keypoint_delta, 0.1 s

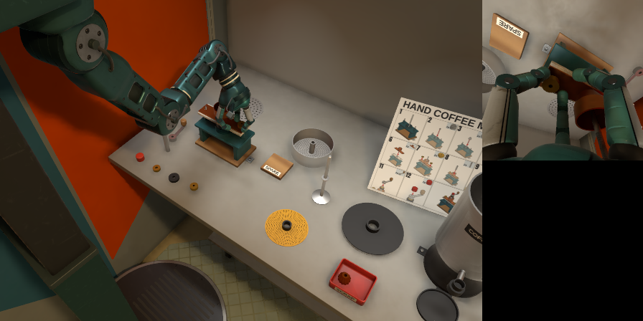R -34 872 918, 0 100 1, -80 0 60, 37, tips 0 -30 154, 22 13 152, -22 13 152. Base. Camera 1774, -2 75 66, 100 2 0

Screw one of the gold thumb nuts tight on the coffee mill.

R517500501498499507501499495t500506498i500500500m501500501 B500500500
